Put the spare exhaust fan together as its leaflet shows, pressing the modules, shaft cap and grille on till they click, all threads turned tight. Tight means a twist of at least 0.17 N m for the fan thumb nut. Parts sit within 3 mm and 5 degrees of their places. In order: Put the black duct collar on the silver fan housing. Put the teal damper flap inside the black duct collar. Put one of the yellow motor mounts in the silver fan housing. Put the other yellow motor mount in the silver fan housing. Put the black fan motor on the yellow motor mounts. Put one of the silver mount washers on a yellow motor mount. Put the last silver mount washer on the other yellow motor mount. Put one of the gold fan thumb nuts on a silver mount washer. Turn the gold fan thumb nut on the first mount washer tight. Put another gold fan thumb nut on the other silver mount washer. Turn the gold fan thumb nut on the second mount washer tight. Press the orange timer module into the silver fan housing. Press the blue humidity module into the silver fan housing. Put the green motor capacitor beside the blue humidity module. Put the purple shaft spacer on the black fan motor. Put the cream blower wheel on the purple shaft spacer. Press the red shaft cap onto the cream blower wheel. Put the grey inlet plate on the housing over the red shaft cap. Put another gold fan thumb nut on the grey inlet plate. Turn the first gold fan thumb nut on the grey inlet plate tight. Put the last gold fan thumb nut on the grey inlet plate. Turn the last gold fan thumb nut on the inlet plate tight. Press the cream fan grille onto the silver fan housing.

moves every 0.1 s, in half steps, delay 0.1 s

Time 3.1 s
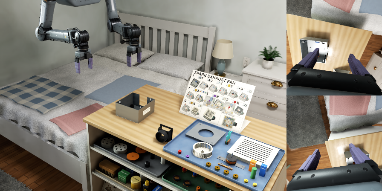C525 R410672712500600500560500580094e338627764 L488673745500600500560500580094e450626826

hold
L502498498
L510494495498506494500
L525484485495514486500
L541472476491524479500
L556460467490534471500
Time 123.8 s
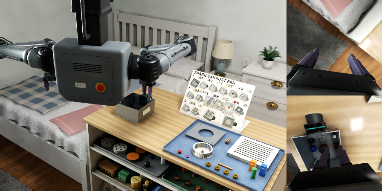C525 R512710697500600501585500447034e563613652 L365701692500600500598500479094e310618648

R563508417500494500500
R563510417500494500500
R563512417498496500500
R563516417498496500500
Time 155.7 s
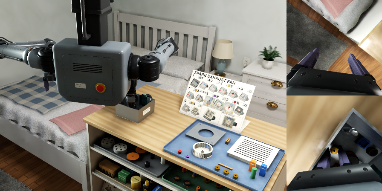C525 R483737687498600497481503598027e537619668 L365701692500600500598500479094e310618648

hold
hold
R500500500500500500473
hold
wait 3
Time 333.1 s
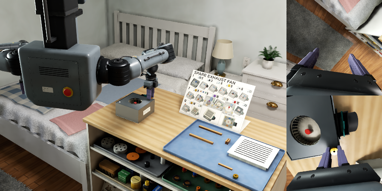C525 R516717706500600501556499583022e531618639 L332701681500600500598500478094e277619637

hold
hold
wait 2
R500502500
hold
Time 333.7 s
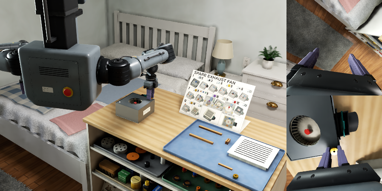C525 R516717706500600501556499583022e531619639 L332701681500600500598500478094e277619637

R500504500
hold
hold
R500502500500546500500
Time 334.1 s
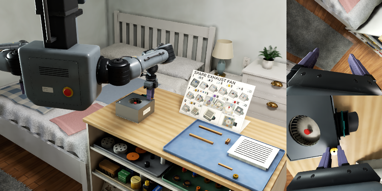C525 R516718706500600501556499583022e531619640 L332701681500600500598500478094e277619637

R500500500500592500500
R500500500500606502500
R500502500500608502500e500508498
R500502500500608500500
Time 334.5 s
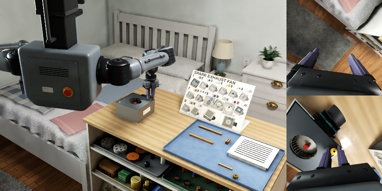C525 R516718706500600500595500532022e531622639 L332701681500600500598500478094e277619637

R500502500500608500500e498498504
R500502500500608502500
R500502500500608502500e500498502
R500502500500610500500
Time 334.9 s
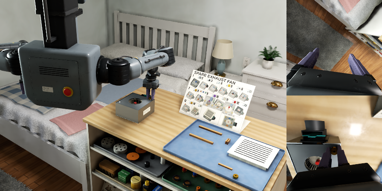C525 R516718706500600500588500452022e531623639 L332701681500600500598500478094e277619637

R498502500500610500500e498496500
R498502500500608500500
R498502500500608500500e500502500
R498502500500608500500e500504498
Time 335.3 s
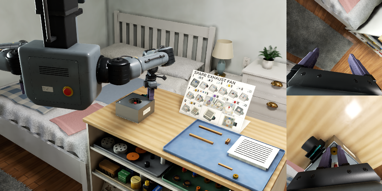C525 R516718706500600499524499403022e531623639 L332701681500600500598500478094e277618637

R498502500500608500500e500502502
R498502502502610500500e502502498
R498502502502608500500e502502498
R498502502500608502500e500504502
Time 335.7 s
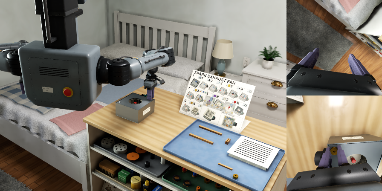C525 R516718705500600500444500417022e531623639 L332701681500600500598500478094e277619637

R498502502502608502500e502498498
R498502502502608500500e502496498
R500502502500602500500e500502502
R500502502500564500500
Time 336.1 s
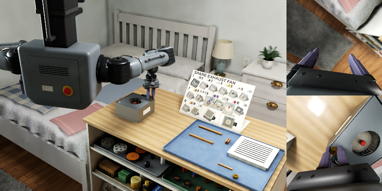C525 R516718705500600500401500484022e531622639 L332701681500600500598500478094e277618637

hold
hold
hold
R500502502502500500510
hold
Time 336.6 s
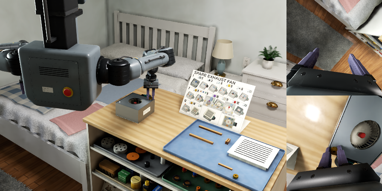C525 R516718705500600500400500502022e531623639 L332701681500600500598500478094e277619637

hold
hold
hold
hold
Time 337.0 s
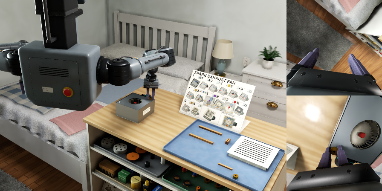C525 R516718706500600500400500503030e532623639 L332701681500600500598500478094e277619637

R500498500500492500500
R500498500500456500500
R500498500500416500500e496478504
R500498500500400500500
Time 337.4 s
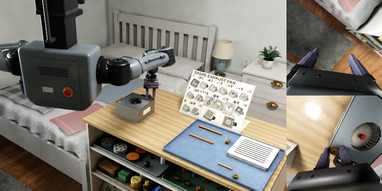C525 R516718706500600500401500488032e532623639 L332701681500600500598500478094e277619637

R500498500500398500500
R500500500500398498500
R500500500500396498500e490474507
R500500500500396500500
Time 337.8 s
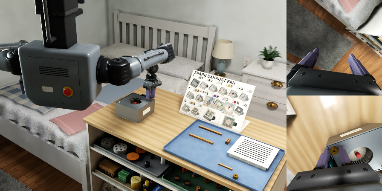C525 R516718706500600500437500422032e530618640 L332701681500600500598500478094e277619637

R500500500500398500500
R500500500500398500500e494492504
R500500500500398500500e500500500
R500500500500398500500
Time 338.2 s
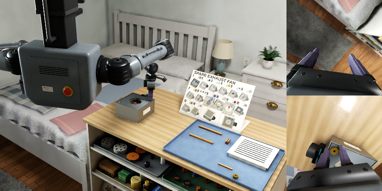C525 R516718706500600500511500401032e529614641 L332701681500600500598500478094e277618637

R502500498500398498500e500500500
R500498500500396500500e500500500
R500502500500396500500e500500500
R500500500500398500500e502504498
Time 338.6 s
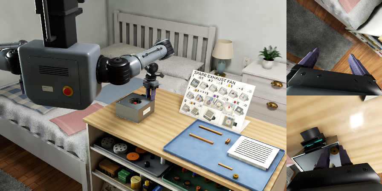C525 R516718706500600500578500437032e529613641 L332701681500600500598500478094e277618637

R500500500500398500500
R500500500500398500500e500502500
R500498502500396500500
R500500500500396500500e500502500
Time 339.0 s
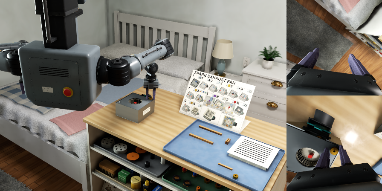C525 R516718706500600500599500510032e529614641 L332701681500600500598500478094e277619637

R500500500500398500500e506506496
R500502498500398500500
R500500500500396500500e500500500
R500498502500396500500
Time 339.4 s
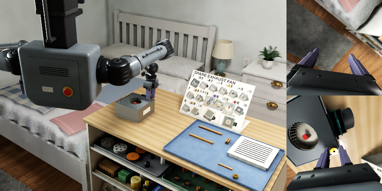C525 R516718705500600500563500578032e529613641 L332701681500600500598500478094e277619637

R502500500500404500500
R500500500500442500500
R500500500500480500500
hold
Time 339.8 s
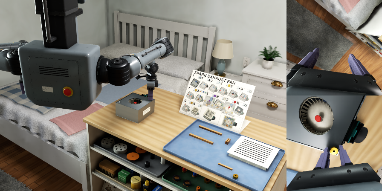C525 R516718706500600500504500600032e528611642 L332701681500600500598500478094e277618637

R500500500500500500468
hold
hold
hold
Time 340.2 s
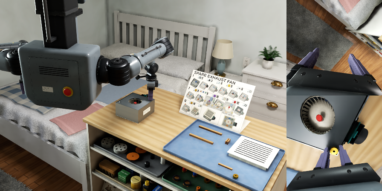C525 R516718706500600500502500600024e528611642 L332701681500600500598500478094e277618637

hold
hold
R500500500500508500500
R500500502500544500500
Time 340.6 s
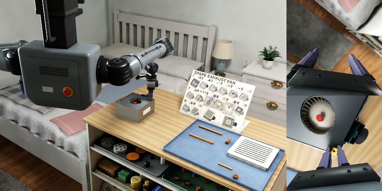C525 R516718706500600500502500600022e528611642 L332701681500600500598500478094e277618637

R500500502502582500500
R500502500502600500500
R500502500500604500500
R500502500500602500500
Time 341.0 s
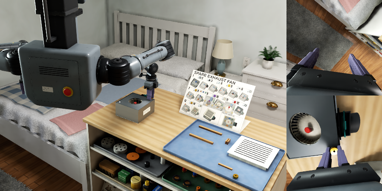C525 R516718706500600500560500580022e529615641 L332701681500600500598500478094e277619637

R500502502500602500500
R500502500500604500500
R500502500502604500500
R500502500502602500500
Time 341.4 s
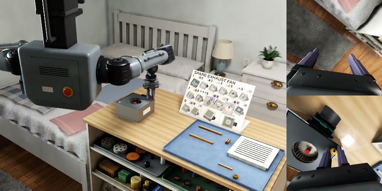C525 R516718706500600500599500514022e531620640 L332701681500600500598500478094e277618637

R500502500500602500500e500508500
R500502500500604500500
R500502500500602500500e500502502
R500502500500602500500e498496500
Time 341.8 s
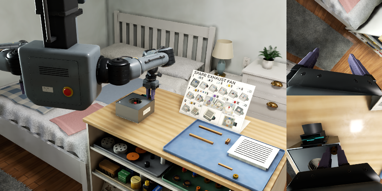C525 R516718706500600500580500440022e531623639 L332701681500600500598500478094e277619637

R500502500500602500500e498494500
R500502500500604500500
R500502500500604500500e500502500
R500502500500602500500
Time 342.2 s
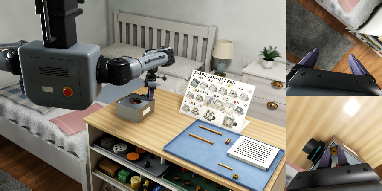C525 R516718706500600499514499401022e531623639 L332701681500600500598500478094e277618637

R500502500500602500500e500498500
R500502500502604500500
R500502500500604500500e500498498
R500502500500602500500e498494500
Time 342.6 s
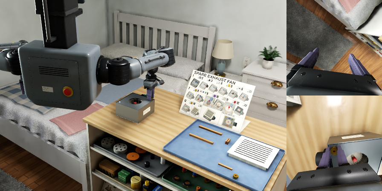C525 R516718706500600500440500420022e531623639 L332701681500600500598500478094e277618637

R500502500500602500500e500498500
R500502500500604500500e500502498
R500502500500596500500
R500502500500560500500e500502500
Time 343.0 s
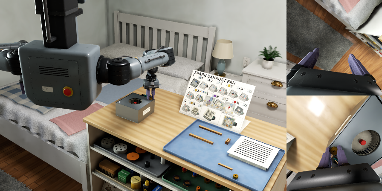C525 R516718706500600500401500485022e531623639 L332701681500600500598500478094e277618637

hold
hold
hold
R500502500502500500510
hold
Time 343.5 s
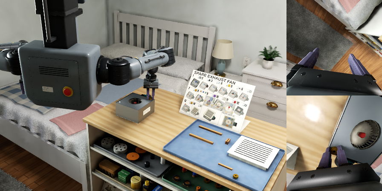C525 R516718706500600500400500502022e532623639 L332701681500600500598500478094e277618637

hold
hold
hold
hold
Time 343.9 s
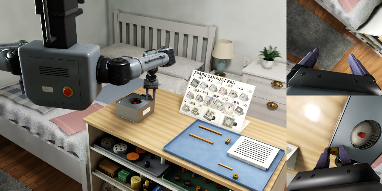C525 R516718706500600500400500503032e532623639 L332701681500600500598500478094e277618637

R500498502500476500500
R500498500500434500500
R500498500500406500500
R500500500498398500500e489476509
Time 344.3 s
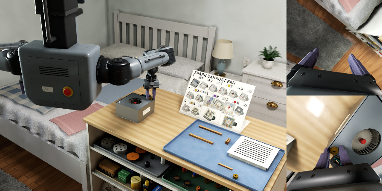C525 R516718706499600500405500470032e532622639 L332701681500600500598500478094e277618637

R498500500500398498500
R498498502500398500500
R502500498500398500500
R502500500500396500500e492476506
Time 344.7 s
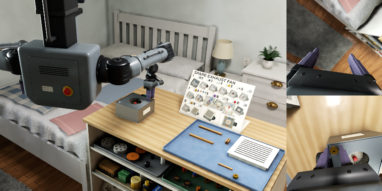C525 R516718706499600500453499412032e530617640 L332701681500600500598500478094e277618637

R500500500500396500500
R498500500500398500500e498490502
R500500500500398498500e504504498
R502500500500398498500
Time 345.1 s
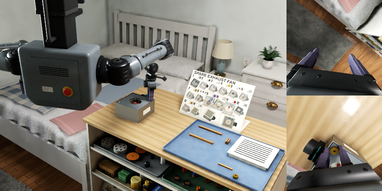C525 R516718706500600500530500404032e528614641 L332701681500600500598500478094e277618637

R500500500500398500500e500500500
R498498500500396500500e506504496
R500500498500396500500
R502502500500398500500e500500500
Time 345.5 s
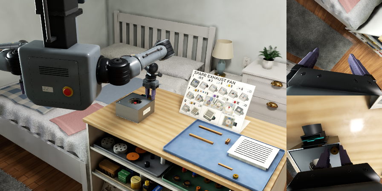C525 R516718706500600500589500454032e529614641 L332701681500600500598500478094e277618637

R500500502500398500500e500506500
R500500500500396500500
R500500500500396500500e500500500
R500500500500398500500
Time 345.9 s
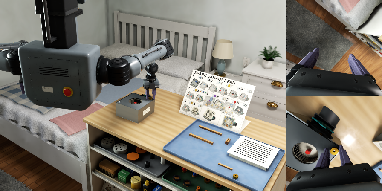C525 R516718706500600500595500530032e529613641 L332701681500600500598500478094e277619637

R500500500500398500500e500502500
R500500500500396500500e500504500
R500500500500398500500e500500500
R500500500500398498500
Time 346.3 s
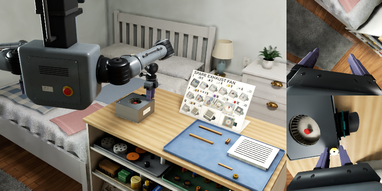C525 R516718706500600500546500589032e529614641 L332701681500600500598500478094e277618637

R500500500500420500500
R500500500500462500500
hold
hold
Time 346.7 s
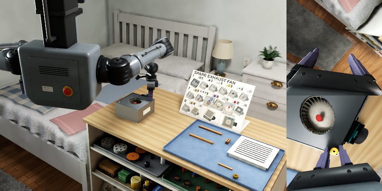C525 R516718706500600500502500600032e528612642 L332701681500600500598500478094e277618637

R500500500500500500468
hold
hold
hold
hold
